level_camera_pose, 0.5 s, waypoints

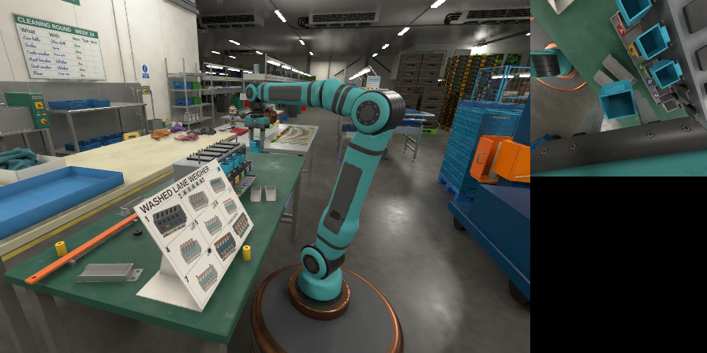R -34 262 1166, 0 100 0, -83 0 56, 49. Base. Camera 531, 1 34 94, 100 -2 0
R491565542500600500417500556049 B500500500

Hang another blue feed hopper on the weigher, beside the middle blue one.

R479567567499600500475500597039
